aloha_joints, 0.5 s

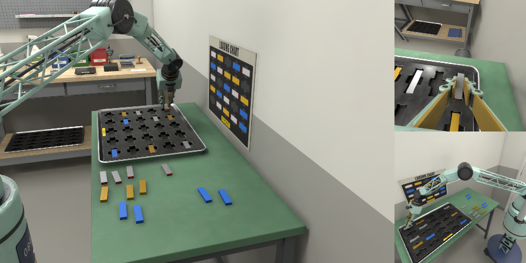R joints -49 67 57 41 35 -71, 713 969 60, 1 57 -82, 100 0 0, 21. Torso joints 227. Base. Camera 380 -812 651, 26 88 -39, 96 -28 0
[-0.850, 1.176, 0.990, 0.713, 0.611, -1.237, 0.12, 0.227, 0.000, 0.000, 0.000]

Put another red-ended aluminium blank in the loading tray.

[-0.850, 1.198, 0.990, 0.735, 0.594, -1.263, 0.06, 0.227, 0.000, 0.000, 0.000]
